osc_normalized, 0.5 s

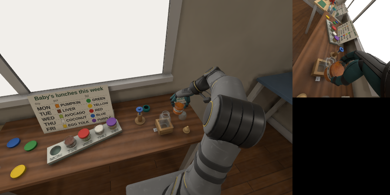R 424 -134 212, 0 0 -100, 51 86 0, 44, tips 13 11 105, 20 67 105, 6 68 105. Base. Camera 20 139 698, 71 -17 -69, -24 -97 0

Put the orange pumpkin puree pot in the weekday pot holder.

[0.090, 0.703, 0.119, 0.004, -0.004, 0.012, 0.27, 0.000, 0.000, 0.000, 0.000, 0.000, 0.000, 0.000, 0.000, 0.000, 0.000, 0.000, 0.000]
